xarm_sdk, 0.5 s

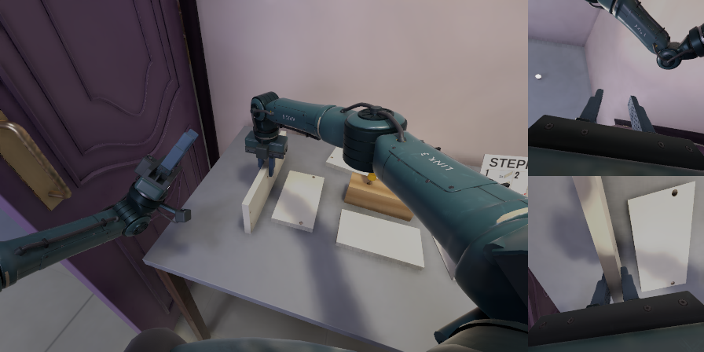R 628 -250 92, -2 -1 -100, -65 -76 2, 18. L 535 -47 315, 13 -73 67, 87 -24 -42, 45. Base. Head -22 42. Camera 107 -31 580, 69 -28 -67, -37 -93 0
right.set_servo_cartesian([627.9, -249.7, 91.6, 178.9, 0.4, -40.7])
right.set_gripper_position(138)
left.set_servo_cartesian([535.0, -46.7, 314.8, -32.1, 37.4, -126.0])
left.set_gripper_position(346)
base.move(0.0, 0.0, 0.0)
head.move(-21.9, 42.0)

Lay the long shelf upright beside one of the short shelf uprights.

right.set_servo_cartesian([628.7, -250.0, 93.6, 178.6, -0.2, -40.7])
right.set_gripper_position(308)
left.set_servo_cartesian([535.1, -46.8, 314.8, -32.1, 37.3, -126.0])
base.move(-0.2, -0.1, 0.0)
